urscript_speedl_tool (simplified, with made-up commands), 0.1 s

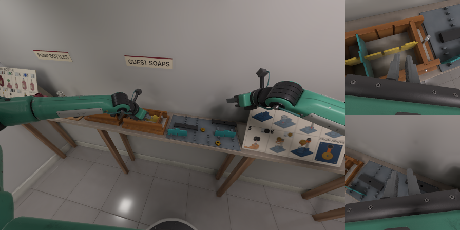R 289 309 476, -29 57 77, 94 0 35, 18. L -145 447 512, 38 79 48, 78 0 -62, 12. Base. Camera 1352, 0 65 76, 100 0 0

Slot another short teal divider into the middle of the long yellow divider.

right: speedl(in_tool([0.000, 0.000, 0.000, 0.00, 0.00, 0.00]), a=5)
right: rq_move(214)
left: speedl(in_tool([0.050, 0.139, 0.039, -0.40, -0.11, 0.57]), a=5)
left: rq_move(227)
set_base([0.000, 0.000, 0.00])
